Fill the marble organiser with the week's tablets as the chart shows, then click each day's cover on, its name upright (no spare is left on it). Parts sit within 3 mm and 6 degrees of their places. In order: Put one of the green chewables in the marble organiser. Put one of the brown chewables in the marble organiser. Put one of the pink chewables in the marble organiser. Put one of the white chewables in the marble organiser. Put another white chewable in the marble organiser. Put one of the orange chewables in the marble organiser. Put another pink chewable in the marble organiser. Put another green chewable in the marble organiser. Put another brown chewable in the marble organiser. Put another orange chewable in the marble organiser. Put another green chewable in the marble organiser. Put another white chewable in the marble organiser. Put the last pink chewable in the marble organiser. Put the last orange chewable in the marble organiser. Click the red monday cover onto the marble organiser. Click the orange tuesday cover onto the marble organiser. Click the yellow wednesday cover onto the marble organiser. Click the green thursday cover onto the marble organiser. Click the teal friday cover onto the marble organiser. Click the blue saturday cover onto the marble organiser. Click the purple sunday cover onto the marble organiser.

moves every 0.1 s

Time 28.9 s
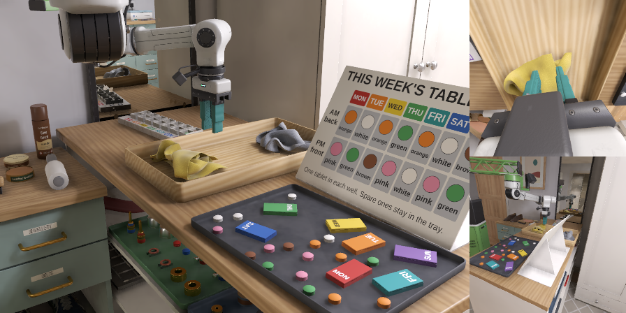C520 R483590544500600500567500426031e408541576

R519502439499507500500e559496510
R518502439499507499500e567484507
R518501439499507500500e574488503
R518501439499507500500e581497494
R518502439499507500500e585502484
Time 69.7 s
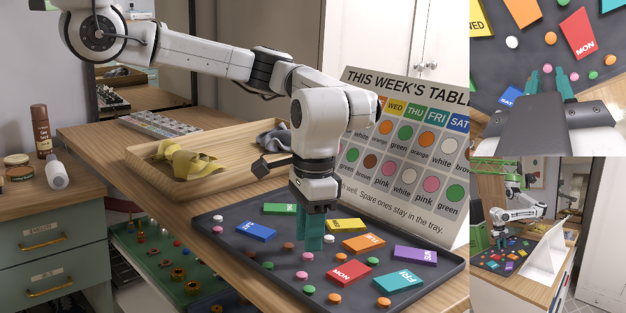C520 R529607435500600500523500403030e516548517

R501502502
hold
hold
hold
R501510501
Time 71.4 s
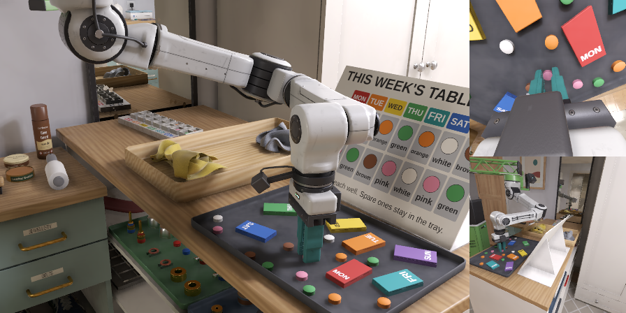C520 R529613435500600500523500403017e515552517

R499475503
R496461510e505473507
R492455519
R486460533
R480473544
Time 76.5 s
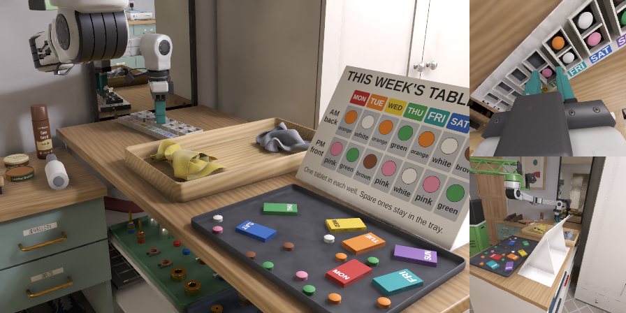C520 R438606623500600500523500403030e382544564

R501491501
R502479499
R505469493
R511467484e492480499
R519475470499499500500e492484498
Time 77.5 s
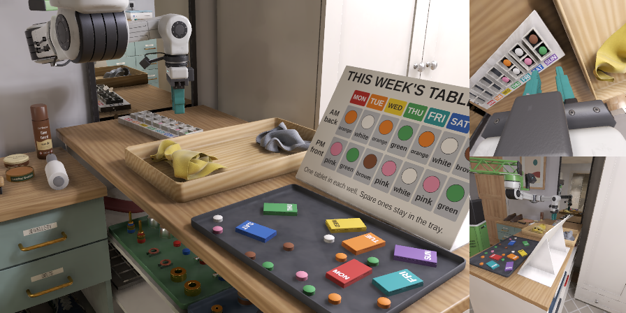C520 R458590591500600500527500404030e380539564

R535502444e514504508
R535502444499499500500e521504511
R535502445499498500500e527504514
R535503445499498500500e534506515
R535502445499498500500e540503517
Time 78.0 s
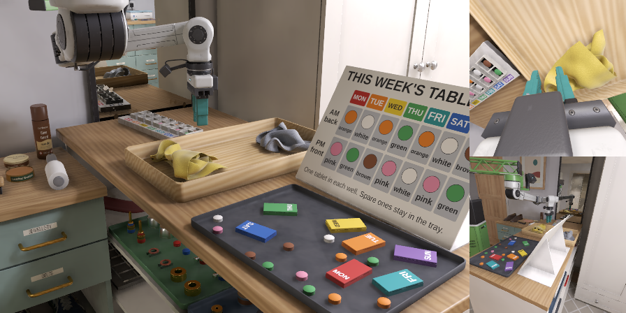C520 R474590565500600500529500404030e393543571

R535502445e548488519
R535502445499498500500e554485519
R535501445e561493515
R534502445500498500500e567502510
R534502445e573503504
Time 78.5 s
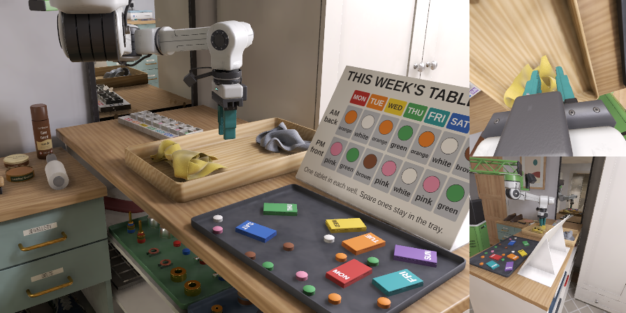C520 R494590532499600501533501406030e423541579

R535502445499498500500e577501497
R535502445499498499500
R535501445
R535501445500498500500
R535502446
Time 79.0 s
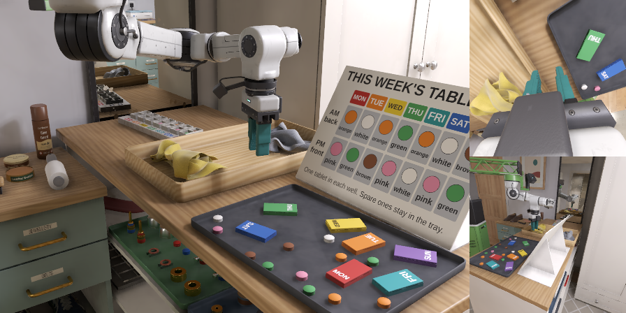C520 R512590503499600501536501407030e463543573

R534502446499498499500e567497466
R534502445499498499500e563496461
R535501445e560495456
R535502445500499500500e555495453
R535502445499498499500e549494450
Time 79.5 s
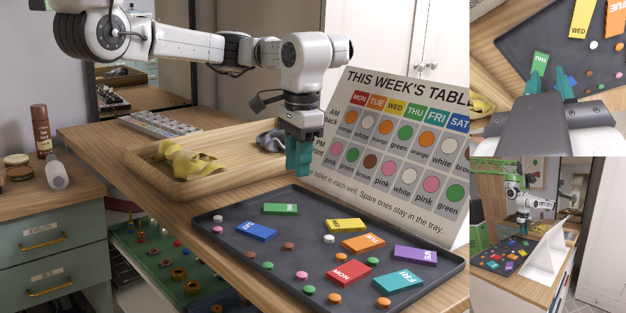C520 R530590473499600501539501408030e496543552

R535501445499498499500e544494447
R535501446e539493446
R535501446500499500500e535490444
R535503446500498499500
R533510449499498499500
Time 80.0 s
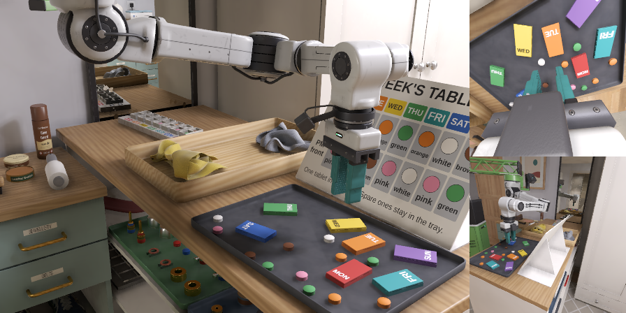C520 R548591444499600501542501409030e515541523

R530519455
R523530466499499499500
R516536477e505509471
R509534490
R505526498500500499500
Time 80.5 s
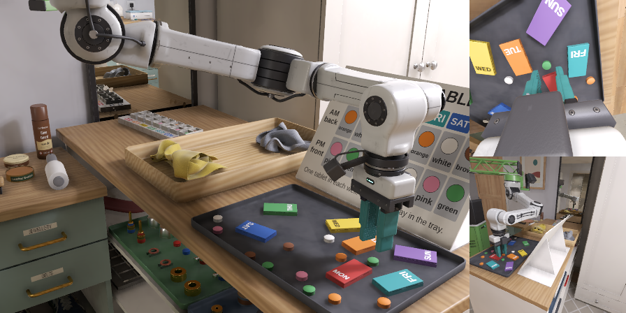C520 R557605430500600500543500410030e520546505

R502515502
R501506502
hold
hold
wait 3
R501501502
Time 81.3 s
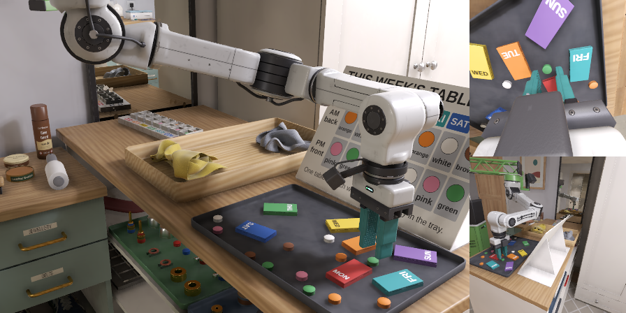C520 R557607430500600500543500410030e519548505

hold
hold
hold
R501509501
R501517502500500500495
R500517502
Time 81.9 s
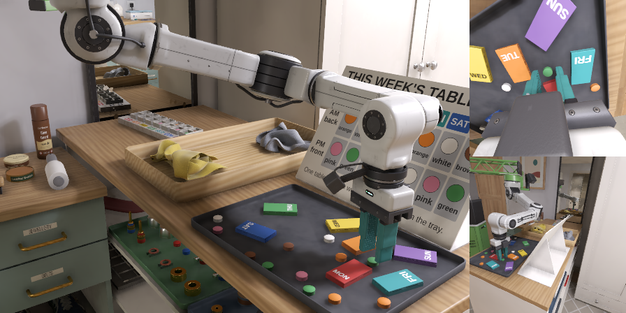C520 R557610431500600500543500410030e519549505

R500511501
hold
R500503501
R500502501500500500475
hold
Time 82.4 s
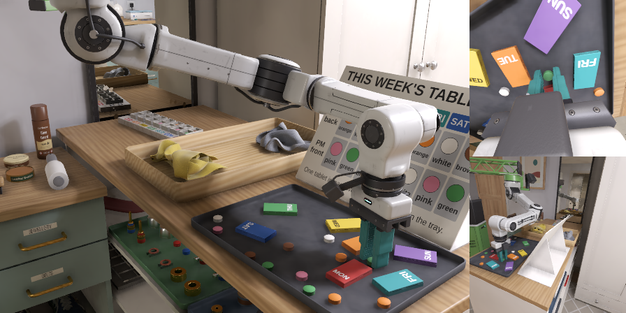C520 R557613431500600500543500410018e518551505

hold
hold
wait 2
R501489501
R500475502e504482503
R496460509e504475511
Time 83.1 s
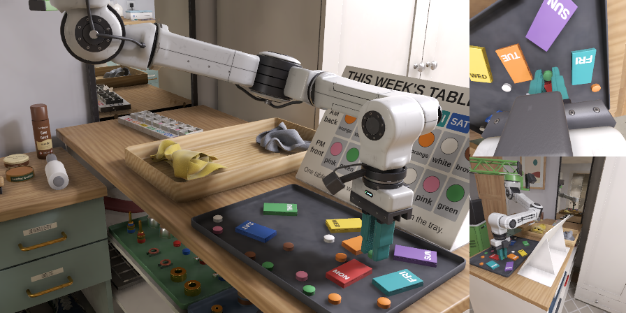C520 R557608431500600500543500410018e519548505

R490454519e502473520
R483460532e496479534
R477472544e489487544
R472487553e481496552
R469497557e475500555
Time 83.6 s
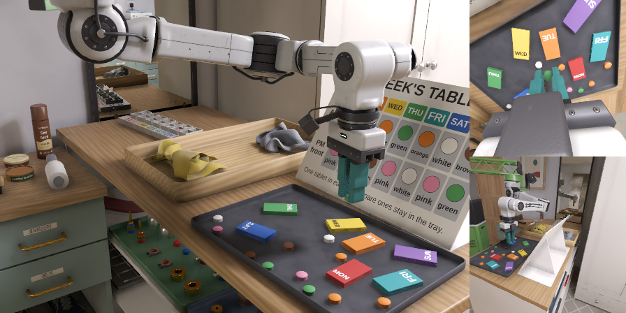C520 R547590449501600500543499410018e514541525

R467502559e470503554
R467502559e466501552
R468502559
R468503559
R468503559
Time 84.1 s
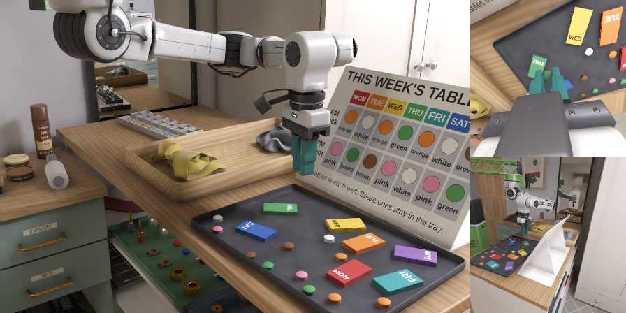C520 R530590479501600500543500410018e494543553

R468503559e447498543
R468502559e443495540
R468502559500500501500e438495536
R467503558e434495531
R468502558
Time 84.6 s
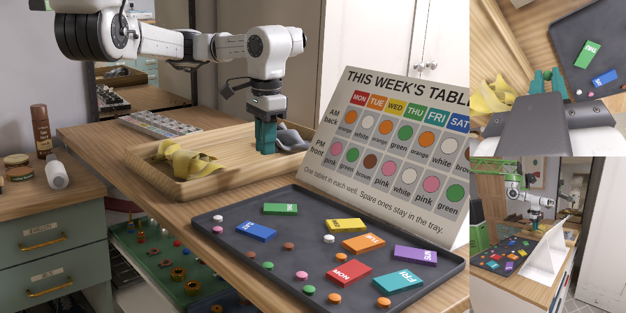C520 R512590509501600500543500410018e461543574

R468502558
R468502559
R468502559e429491507
R469502558e434490501
R469502558e438489496
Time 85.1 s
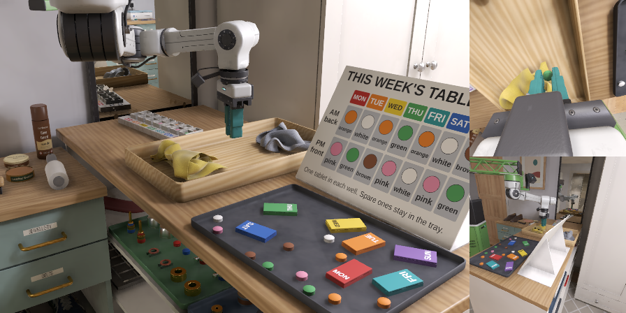C520 R495590539500600500543500410018e423542579

R469502558e440489493
R468501558
R469501558
R469501558
R468502558e465490487
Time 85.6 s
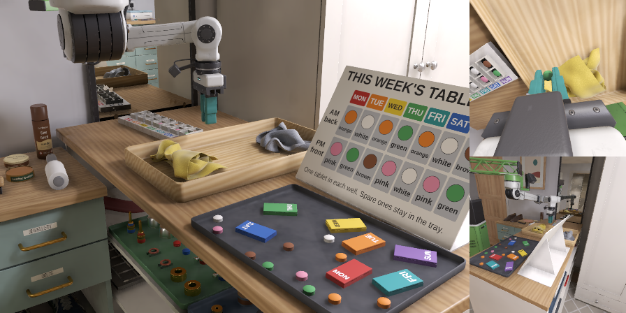C520 R478590569500600500543499410018e396539573

R468502558e470489488
R468502558e477489490
R469502558e482491492
R469502558e487492494
R469502558e491492496
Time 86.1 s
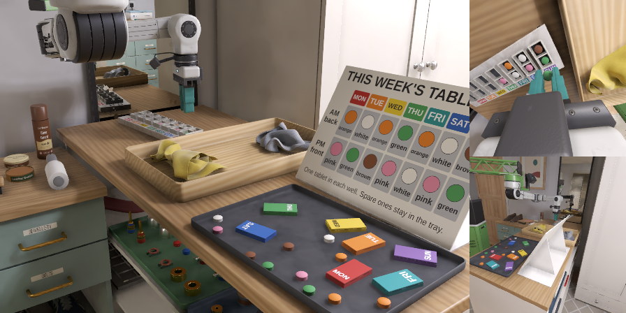C520 R460590599500600499543499410018e385536568

R469503558e496492499
R471509555e500495501
R474515549
R481524538
R488529526
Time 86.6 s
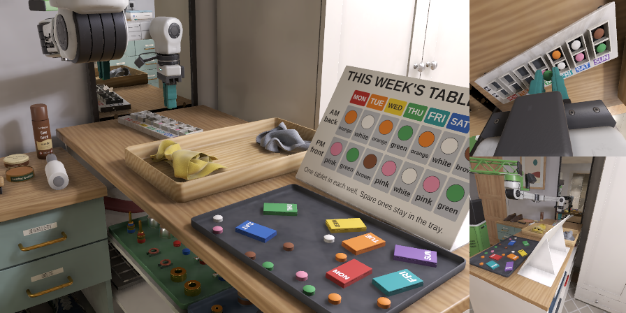C520 R445595625500600499543499410018e387537569

R495527514
R499521505
R502512501
R502506501
hold
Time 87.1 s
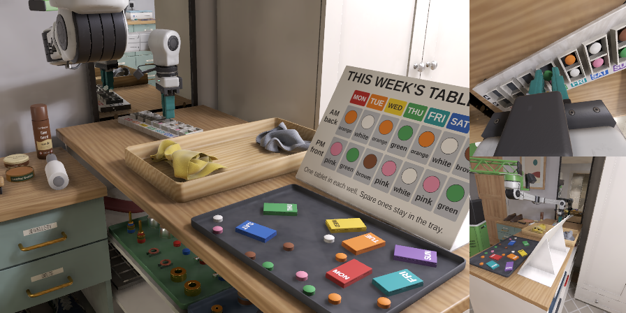C520 R444603628500600500543500410018e388541569

hold
hold
R500506501
R500510501499500500512
R500509501
hold
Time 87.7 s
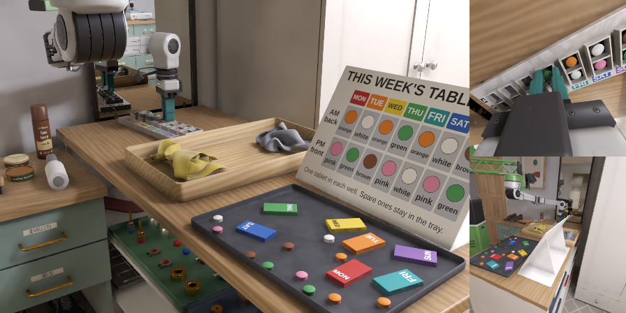C520 R444606628500600499543499410018e389543569

hold
hold
hold
hold
hold
R501491501e495487500
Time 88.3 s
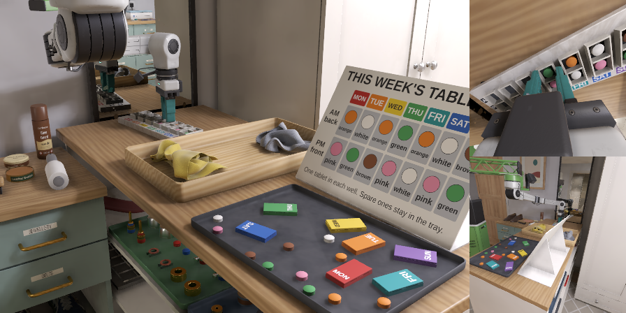C520 R444606628500600499543499410030e389543569

R502479499
R504469492
R508467482
R514475468
R520488456
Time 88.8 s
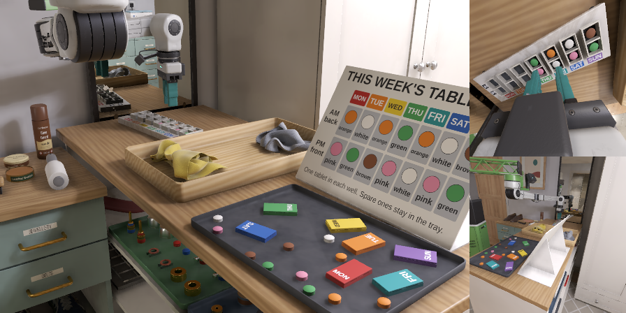C520 R447591620500600500543500410030e385535568

R524497447
R526500442
R526502439
R526503439
R526503439
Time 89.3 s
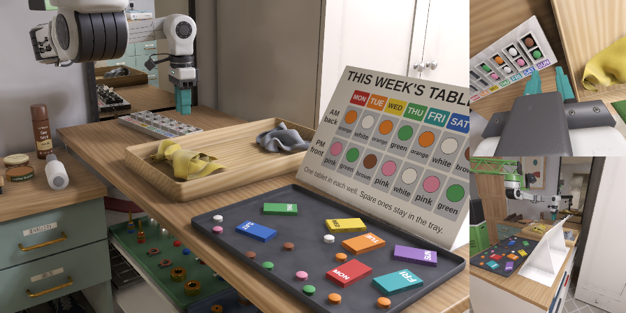C520 R460590590500600500543500410030e382539566

R527503439e511502506
R527503439
R526502439
R526502439
R527502439500500500500e540496518
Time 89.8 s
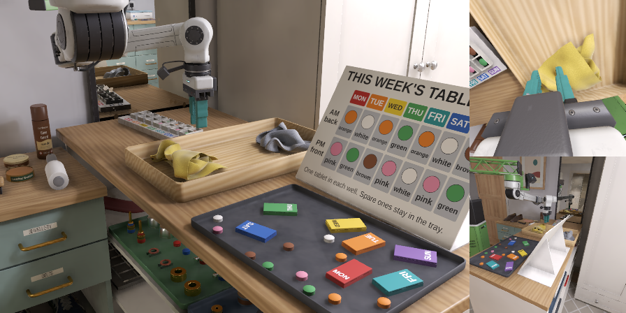C520 R475590555500600500543500410030e393543570

R527502439e550494519
R526502439e558498517
R526502440e566488516
R526502440e576485512
R527502439e583494505
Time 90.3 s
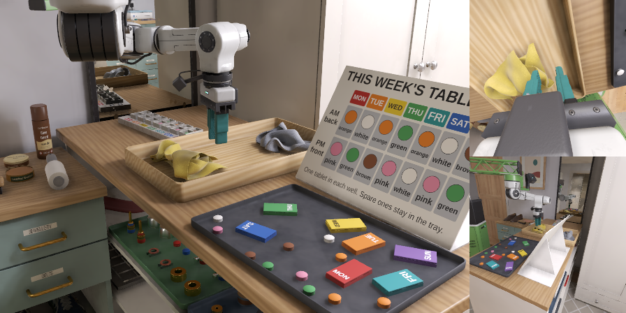C520 R488590523500600501543501410030e425539579

R527502439e588501495
R526502440e589503485
R526502440e589503475
R526501440e586503466
R526501439e581501459
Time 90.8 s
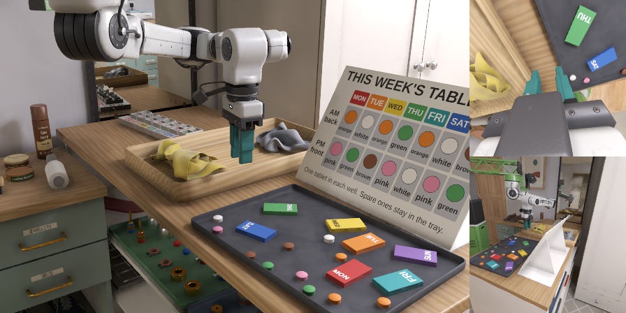C520 R502590490500600501543501410030e470542570

R526502440e574500452
R526502440e566499449
R526501440e559498444
R526503440e552497441
R525511444e542499444
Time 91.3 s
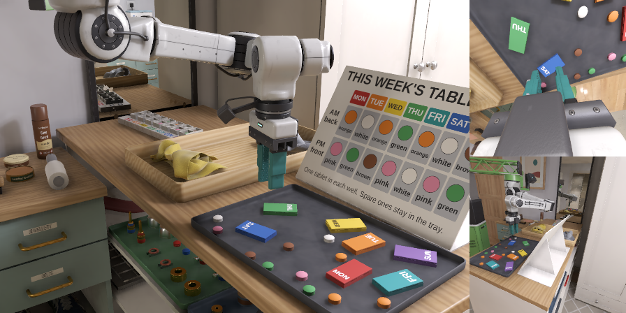C520 R514590461499600501543501410030e503543543

R523519450
R517529462
R512537475
R507534488
R503526497
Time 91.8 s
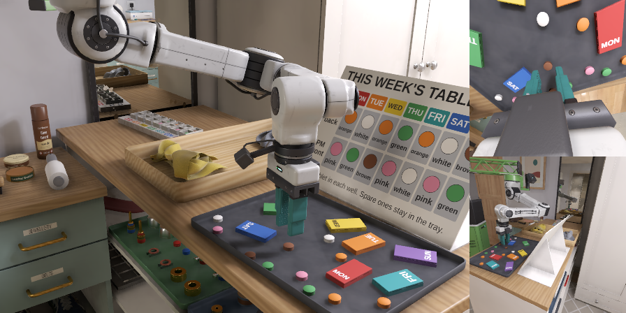C520 R522605443499600501543501410030e512550526

R501515501
hold
hold
hold
R501510501
R501517501500500500496e500503498
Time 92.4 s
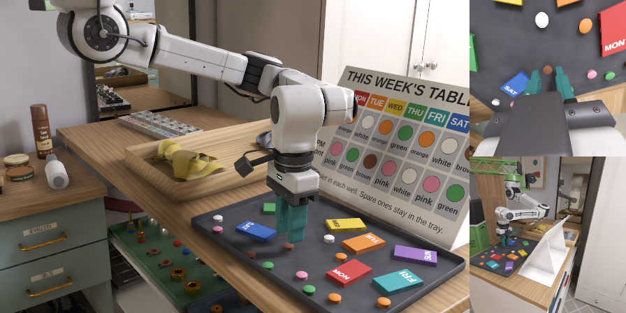C520 R522608443500600500543500410030e511553526

R500516501e500502498
R500510501e501500499
R500506501
R501503501
R501501501499500500475
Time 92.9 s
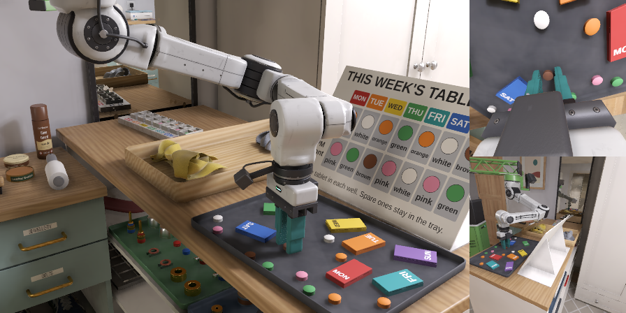C520 R522613443500600500543500410026e510554526

hold
R501502501500500500500
hold
hold
hold
hold
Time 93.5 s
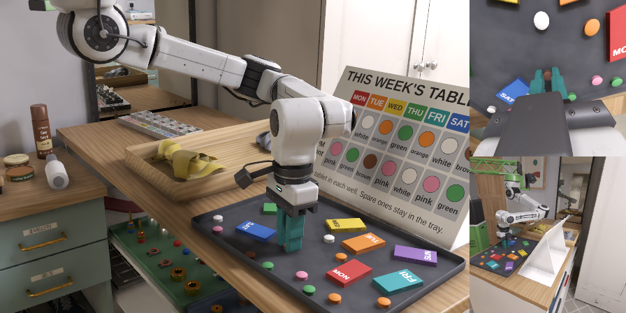C520 R522613443500600500543500410017e510554526

R500489501
R499475503
R496461510e505476506
R492455519e501472516
R486460532e493474527
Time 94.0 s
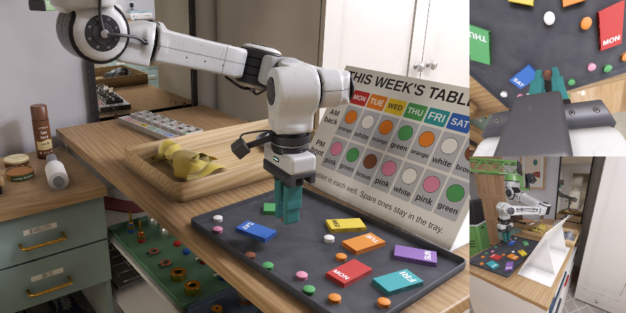C520 R521600446500600500543500410017e511547530

R480472545
R476487554
R473497558
R472502559e453497551
R472502560e446495549
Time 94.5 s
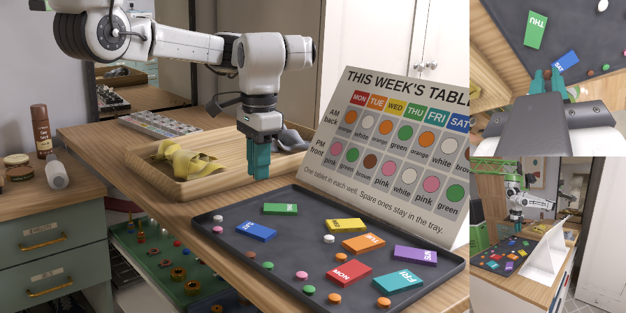C520 R509590470501600499543499410017e492544555

R472503560e439494546
R473503560e431494543
R473502560e424492537
R472502560e418492529
R472502559e414489522
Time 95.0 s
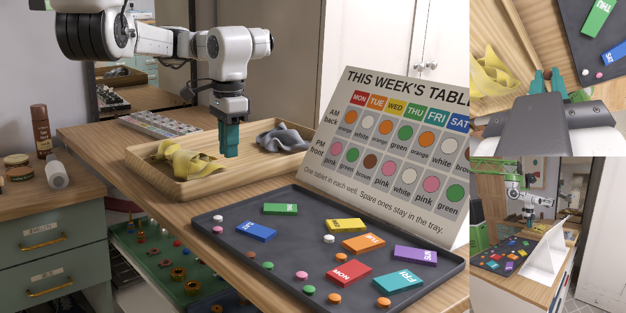C520 R492590504500600499543499410017e452542577

R473503559e412488513
R473502559e414487503
R473502559e416487495
R473502559
R473502559
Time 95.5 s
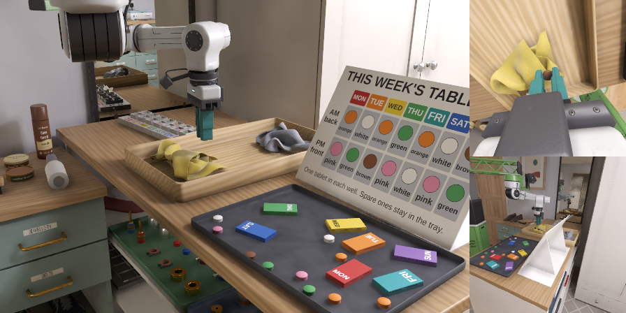C520 R477590535500600499543499410017e406537576

R473502560
R473502560e449494478
R473502559e458498478
R473501559e465495480
R473501559e474497483
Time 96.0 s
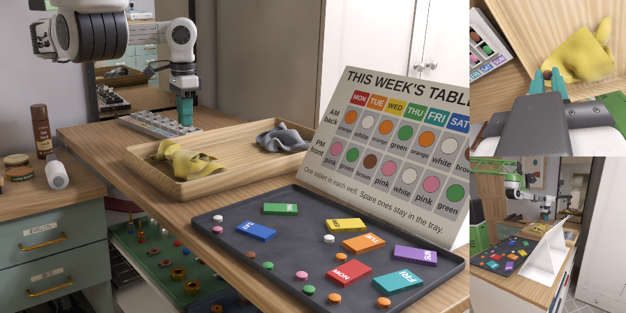C520 R462590565500600499543499410017e380536565

R473502559e480500486
R473503559e484498489
R473502559e491492494
R474501560e496492498
R474501560e500499500
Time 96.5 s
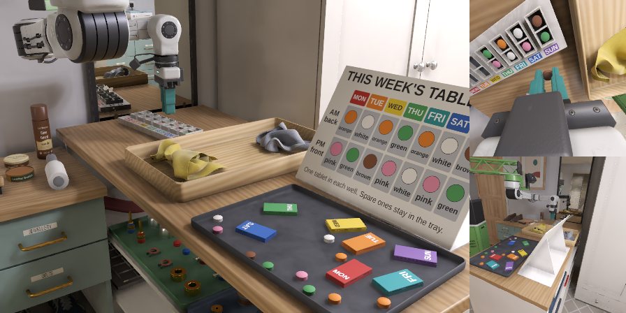C520 R447590596500600499543499410017e374536561

R473502559e504499503
R474504558e507495506
R476509556e510495508
R479516550e512498509
R485524539e512507507
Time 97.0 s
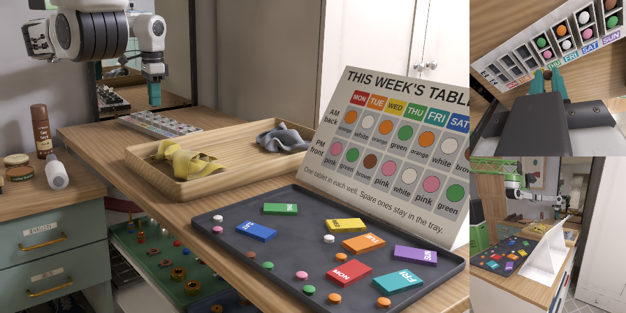C520 R433593625500600499543499410017e379536564

R491529527e510514504
R497527514
R500521506
R502512502
hold
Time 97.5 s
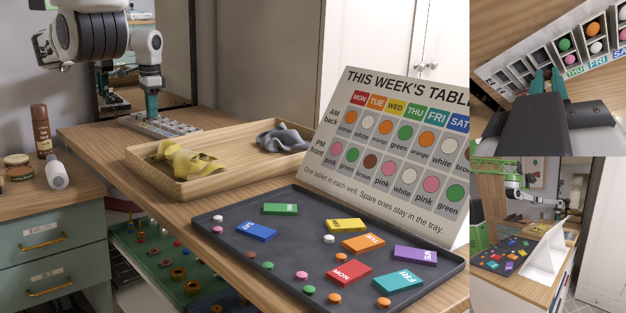C520 R430603632500600500543500410017e383543565

hold
hold
hold
R501506500
R501510500500500500513
R501509500
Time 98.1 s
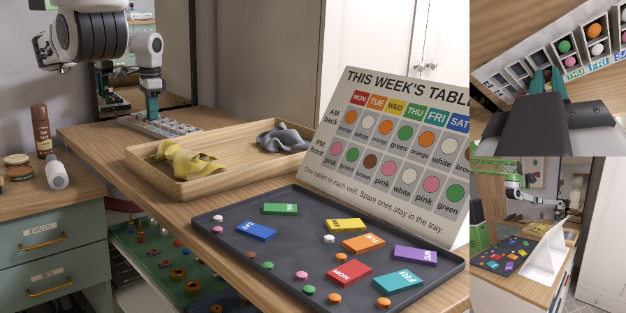C520 R430605631500600500543500410017e383544565

hold
hold
hold
hold
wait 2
R501491501
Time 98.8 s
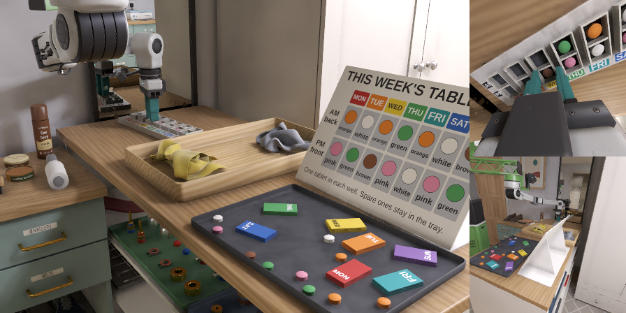C520 R430606631500600500543500410030e383544565

R502479500
R505469493500502501500
R510467484499503501500e489480497
R518475470499505500500e486485494
R525488458499508500500e486493492
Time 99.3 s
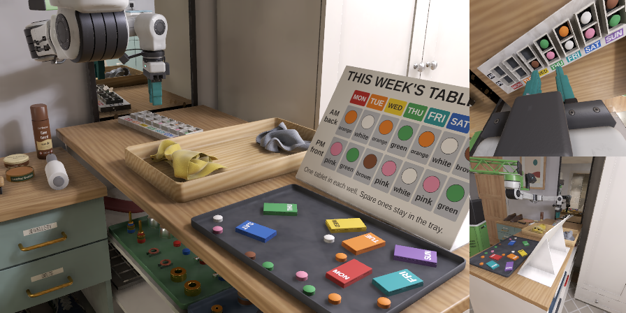C520 R436591622500600500538500407030e380537564

R530497450500510500500e488499492
R532501446500510500500e490501493
R533503443499510500500e495503496
R534502442499511500500e499503499
R534502443499511500500e505503503
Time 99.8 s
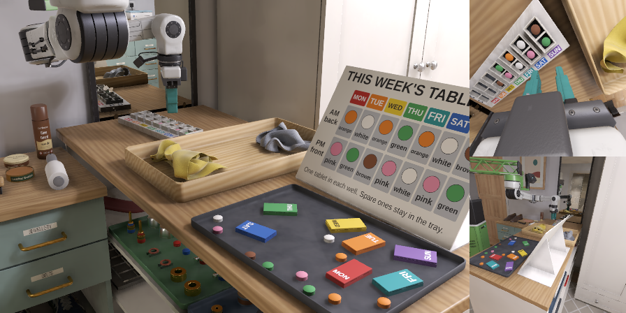C520 R453590593499600501519501402030e377539562

R534503443499511500500e509503506
R534503443498510500500e516503510
R533502443499510500500e520504512
R534502443499511499500e528502515
R534502443499511499500
